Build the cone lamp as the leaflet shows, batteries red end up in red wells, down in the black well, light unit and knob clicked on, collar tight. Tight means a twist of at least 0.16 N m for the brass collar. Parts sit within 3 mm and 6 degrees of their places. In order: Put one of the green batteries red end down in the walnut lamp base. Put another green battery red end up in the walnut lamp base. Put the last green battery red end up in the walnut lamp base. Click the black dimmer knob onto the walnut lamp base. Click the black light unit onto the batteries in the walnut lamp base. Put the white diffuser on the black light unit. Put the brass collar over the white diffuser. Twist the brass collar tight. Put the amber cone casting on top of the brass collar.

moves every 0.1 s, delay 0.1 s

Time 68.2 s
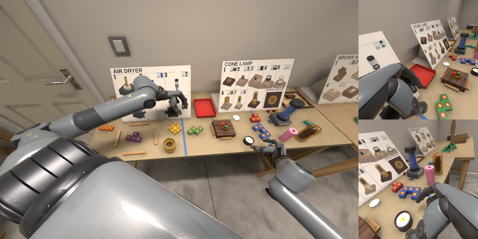C552 R597632315469570564594510533043t517506623i527587625m506544575r487541567e612585190 L498610354547584473449500414030t516477624i526430625m506430624r487460566e393579290 E528552

L445496508497492496500
L444496507498492497500
L443495505499492499500
L444495503499492501500
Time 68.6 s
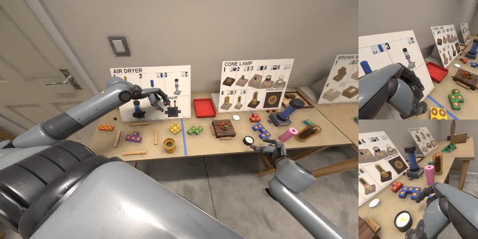C552 R597632315469570564594510533043t517506623i527587625m506544575r487541567e612585190 L475607358554581477460501408030t516477624i526430625m506430624r487460566e386578273 E528552

L445495502500493502500
L445495502500494503500
L444495501500494504500
L445495501501495505500
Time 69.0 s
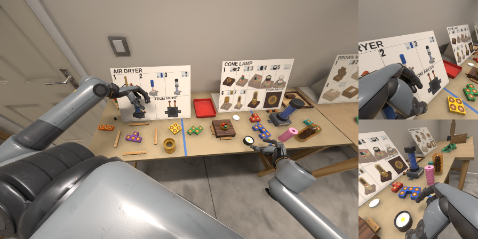C552 R597632315469570564594510533043t517506623i527587625m506544575r487541567e612585190 L451605359553583483469500405030t516477624i526430625m506430624r487460566e385578261 E528552

L445495502501496505500
L445495503501496505500
L445495505501497506500
L446495507501498508500
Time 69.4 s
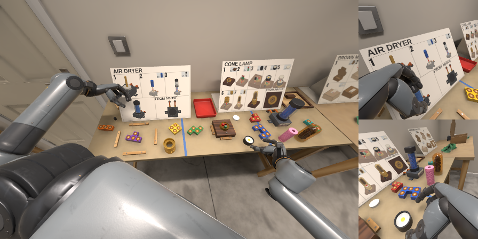C552 R597632315469570564594510533043t517506623i527587625m506544575r487541567e612585190 L428602360548587488474501403030t516477624i526430625m506430624r487460566e385577256 E528552

L448496510501499508500e496490506
L449499514502500509500e495488512
L449501519503501510500
L453504524503502511500
